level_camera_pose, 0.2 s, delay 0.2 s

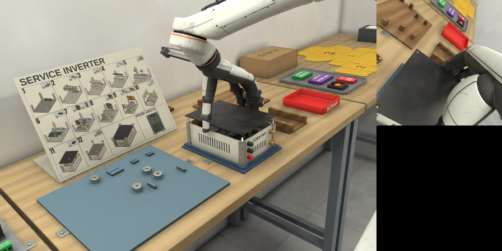R 78 418 950, 2 100 -1, 72 -1 70, 136, tips 21 -17 174, 30 155 174, 6 151 176, -18 152 171, -40 147 146. Base. Camera 512, -3 42 91, 100 7 0
R520605487502600499572499570136t500500500i500500500m500500500r500500500l500500500 B500500500

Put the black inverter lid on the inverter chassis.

R520606487502600500572499570133t499510502i500489504m501498500r500495502
